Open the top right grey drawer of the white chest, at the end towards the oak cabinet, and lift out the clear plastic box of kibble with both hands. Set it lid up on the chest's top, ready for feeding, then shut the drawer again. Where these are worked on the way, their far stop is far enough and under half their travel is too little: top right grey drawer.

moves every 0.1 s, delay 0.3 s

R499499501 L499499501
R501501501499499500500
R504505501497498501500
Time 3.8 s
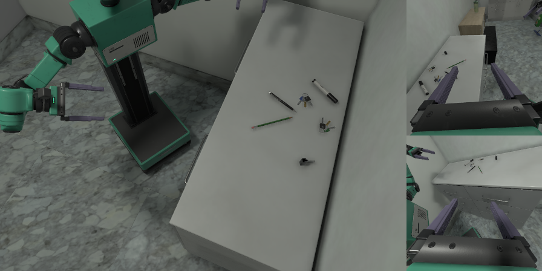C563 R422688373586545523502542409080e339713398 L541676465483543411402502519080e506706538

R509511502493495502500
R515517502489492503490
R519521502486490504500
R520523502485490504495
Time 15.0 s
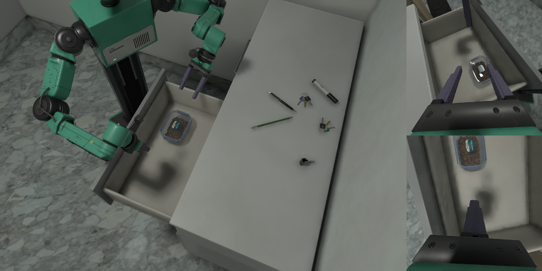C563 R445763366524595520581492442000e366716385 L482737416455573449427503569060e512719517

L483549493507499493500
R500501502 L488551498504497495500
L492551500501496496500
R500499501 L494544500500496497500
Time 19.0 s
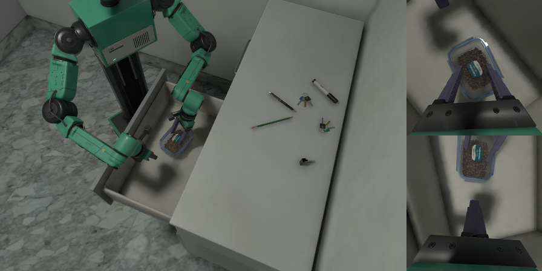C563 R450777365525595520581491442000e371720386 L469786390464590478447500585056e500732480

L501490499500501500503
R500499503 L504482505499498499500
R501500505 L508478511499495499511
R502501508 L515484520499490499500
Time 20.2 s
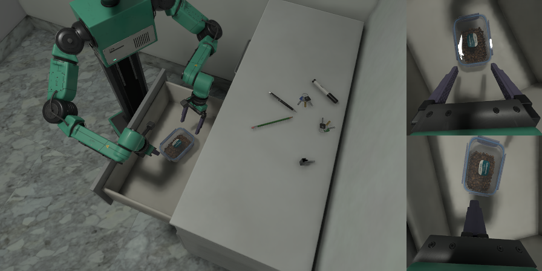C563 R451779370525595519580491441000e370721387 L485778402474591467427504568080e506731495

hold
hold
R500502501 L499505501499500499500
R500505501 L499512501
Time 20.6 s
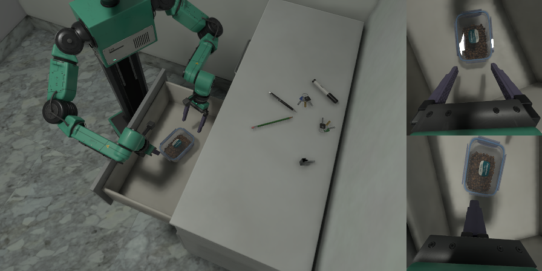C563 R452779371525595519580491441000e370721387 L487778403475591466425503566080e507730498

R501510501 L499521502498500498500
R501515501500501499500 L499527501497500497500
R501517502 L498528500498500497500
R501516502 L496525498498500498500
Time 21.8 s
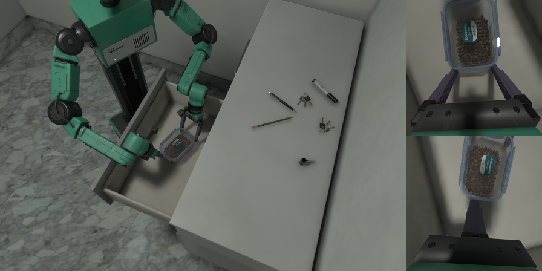C563 R454790372526595519580490440000e372725389 L482796399479590462425511566080e501736496

L494499497
hold
R504498506 L494498497
R505494507501499498500 L495494498
R506489507500499497500 L497488499
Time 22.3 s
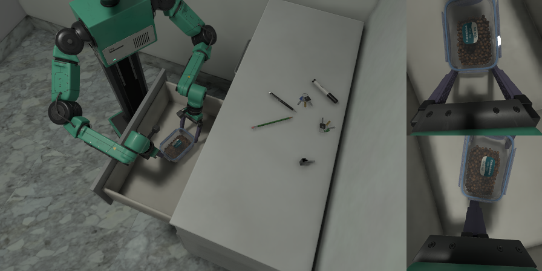C563 R454790372525595517579490440000e373725389 L482796398481591463425511565080e500737495

R509478509498500496500 L500477501e508492501
R511469511497501495500 L502467503e511489502
R513460512496500495500 L504459504499502501500e512487502
R514455513495500494500 L506455504e512486502
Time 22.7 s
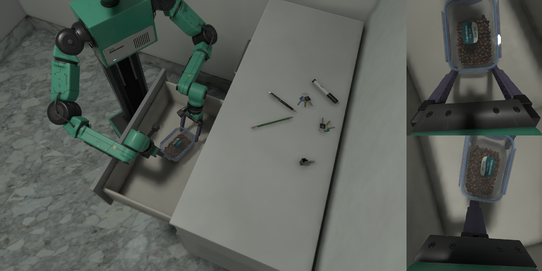C563 R455787373526595516579489440000e372725388 L483793399481591463425511565080e501736495

R515453513495501493500 L507452504e512485502
R515453513495501493500 L506452505498502502500e512485501
R515453513495500494500 L506452505
R515453514495500494500 L506452505
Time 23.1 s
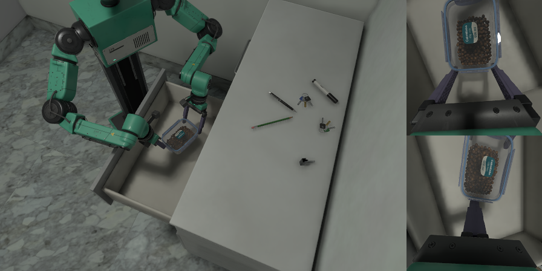C563 R459771376531595507577479440000e370721386 L487777401481591463426511566080e506731497

R515453514495500493500 L506452505
R515454514495500493500 L506452505499502502500
R515453514495499493500 L506452505
R515454513495499493500 L506453504
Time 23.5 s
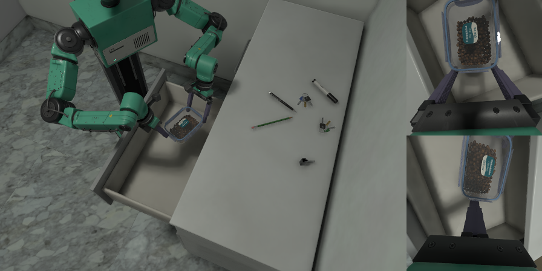C563 R464752379538593497574468441000e371716384 L492757404480591463426511567080e511724499

R513458513496499494500 L504457504
R512464512497499495500 L502463503499502502500
R509474510498499495500 L500473501
R507483508499499496500 L498483500
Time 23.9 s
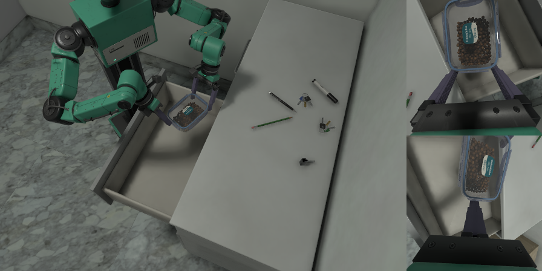C563 R469733382544589488570458443000e376710381 L498738407480591463427511568080e515717497

R505492507 L495491499
hold
R503499506
hold
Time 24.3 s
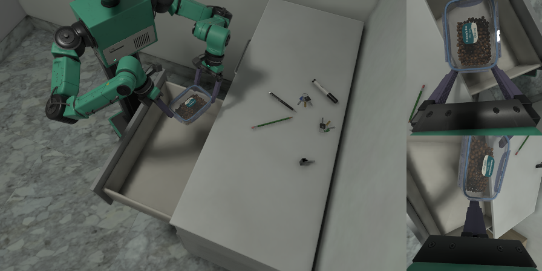C563 R471723384547587484568453444000e381706380 L500729409479591463428511568080e516713495

R504499506 L494498497
R507499506 L497498498
R511499507 L502498498
R520499507500498498500 L510499499
R528499508500498497500 L518499499
R536499509500499497500 L526499500
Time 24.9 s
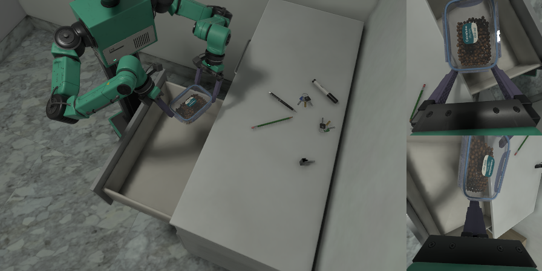C563 R471723384547587484568453444000e382706380 L501729409479591464428511568080e516712495

R541499509499499497500e534501508 L531498501
R543499509 L533498501
R542499510499498496500 L533498500
R541499509 L532498500
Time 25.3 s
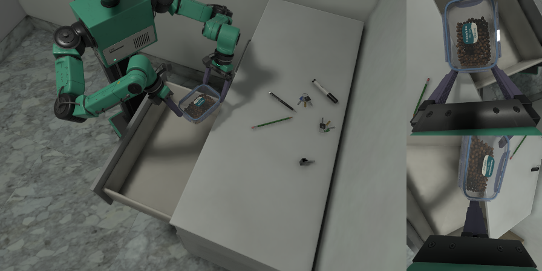C563 R483723384547586483568452445000e394705382 L512729410479591464428510568080e517711496

R541499509499499496500 L531498500
R539500509499499496500 L530499500498502500500
R538500509 L529499499
R536500508499498496500 L527500499
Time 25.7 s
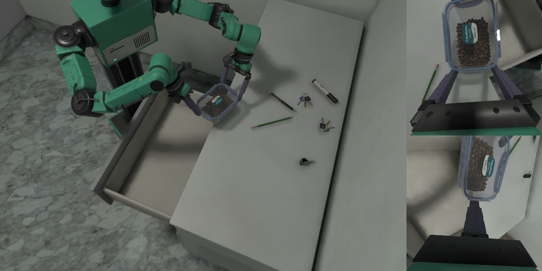C563 R500724386549585481567449446000e407702386 L529729411478591464428510568080e518708495

R534501508 L524501499
R531502507 L521502498
R528503507500499497500 L519502498
R524505507499499497500 L515504498
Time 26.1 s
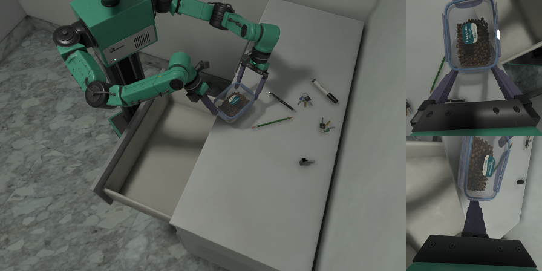C563 R513725387550584479566447447000e415700391 L542729412478591464428510569080e518705491

R520507507 L511507498
R513510507500498497500 L504510497
R507512506 L498511497
R503512506 L494511496499502501500
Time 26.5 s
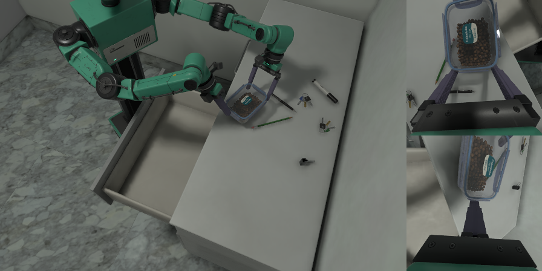C563 R524727387551583477565446447000e424697397 L553731413478591463428511569080e517702486

R502510505 L493509496
R502506505 L492506496
R502504506 L492502497
L493501496
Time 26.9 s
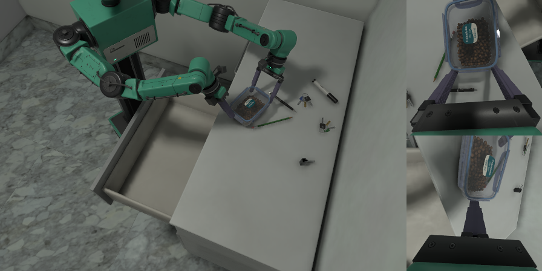C563 R527732388552582476565445448000e425698399 L557737413479591464428511569080e517702485

hold
hold
hold
R499504502 L496500497
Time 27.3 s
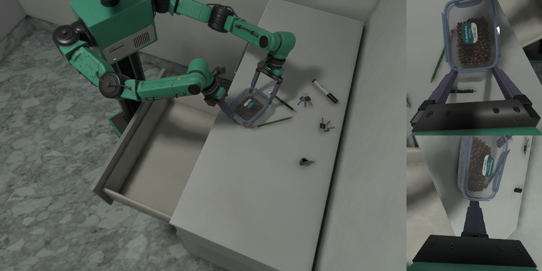C563 R527733388553582476564444448000e425699399 L556739413479591463428511568080e517703485

R493504499 L498500500
R482504496 L504499506
R470502492501499501500e478515483 L509497513
R462498493500498501500e474514481 L508490519500498500500
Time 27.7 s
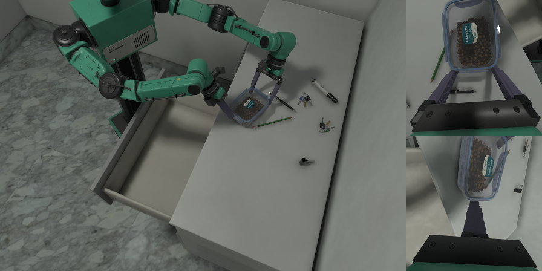C563 R527733388553581477564443448000e424700398 L556739413478590463428510569080e517703485

R457498495500498502500 L504483524500496500500
R454499497500498502500 L498475527500494499500e505498527
R453500497500498502500 L492470528500492500500e504498532
R452500497500498503500 L488466527500490500500e502497533
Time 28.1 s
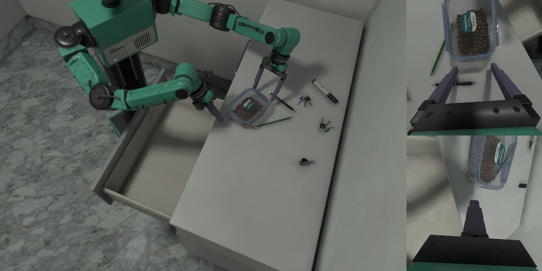C563 R515734385553582478566444450000e415705391 L560737418478590463427510568080e518702487

R451500496500498503500 L487464527500490500500
R449500496500498503500 L487465526500491501500
R448501497500498503500 L487468523500492501500e499488524
R447501497499497503500 L490477517500493501500e499488519
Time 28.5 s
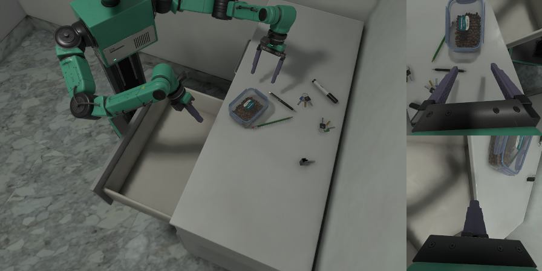C563 R495734384551583479569446452000e399709384 L558724430484590460420511558080e519702501

R446501497499497504500 L493485511
R445501497500497504500 L496493505500499500500
R444501496500498503500
R444501496500498503500
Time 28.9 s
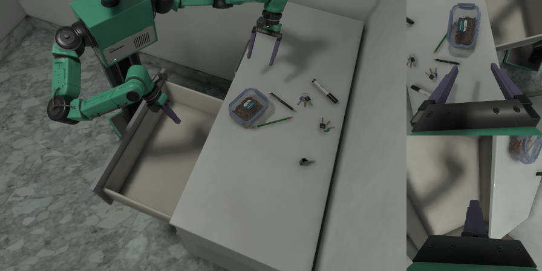C563 R474735383550584480572447455000e381710381 L554712439488590458413511549080e519697512

R444501498500497504500
R444501498500497504500
R444501498499497503500
R444502498499497503500
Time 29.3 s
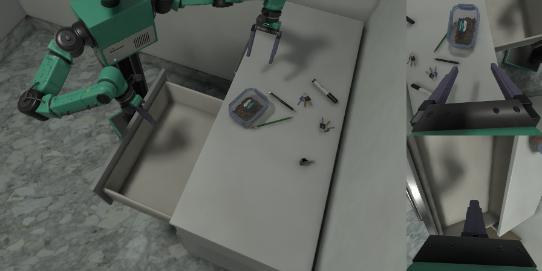C563 R451735382547586481576450458000e357706384 L553712439488590459413511549080e519697513

R444503498500497503500
R445506498500497503500e468446562
R449509498500498503500
R464521500500498502500
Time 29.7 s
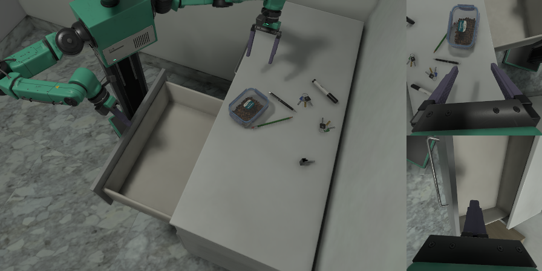C563 R427736381544588482580453462000e332688399 L553711439488590459413511549080e519697513

R480535503500498502500
R498543504
R509542505
R511532505
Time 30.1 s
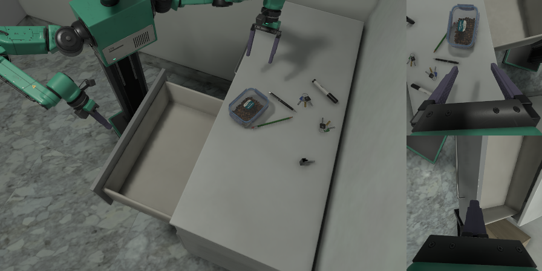C563 R409746381542589483582455465000e322672422 L553711440488590458413511549080e519697513

R507519504
R502508503
hold
L499499501
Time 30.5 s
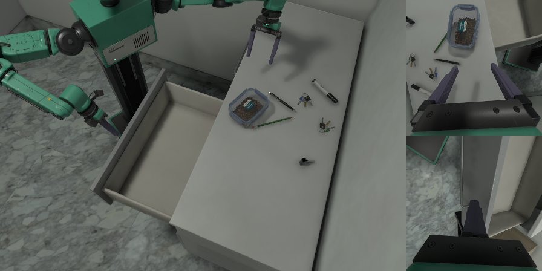C563 R413759382541590484583456465000e325675413 L553712439488590459413511549080e519697513

hold
hold
hold
R499500500
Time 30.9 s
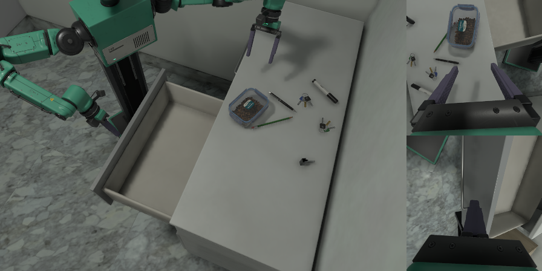C563 R413761383541590484583456465000e325677411 L553711440488590458413511549080e519697513

hold
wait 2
R503499498
R509499496
R519500493499500500500
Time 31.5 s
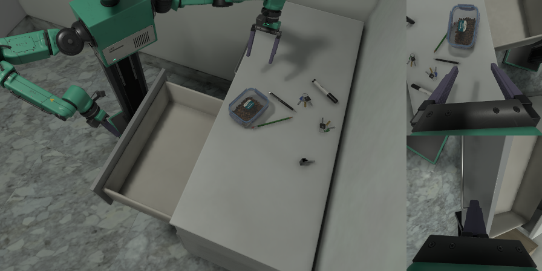C563 R413761382541590484583456465000e325677411 L553712439488590459413511549080e519697513

R529500489
R540499484499500499500
R559499475
R572499470498500495500
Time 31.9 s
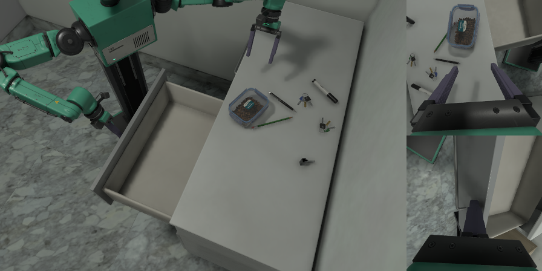C563 R417761381540590484583457465000e327681406 L553711440488590458413511549080e519697513

R576499469
R573499470497500494500
R567499472
R563499474497500494500
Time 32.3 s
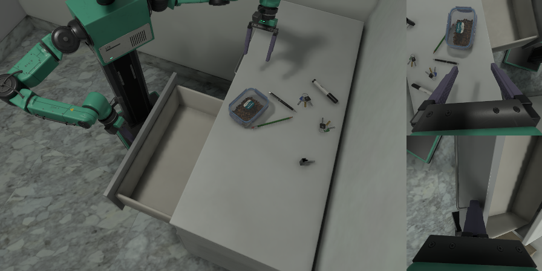C563 R434761374539591484584458465000e339700393 L551710441489590458413512549080e519697512

R563499473497501494500e548512489
R566499472497501494500
R568499471497500494500
R567499471497500494500
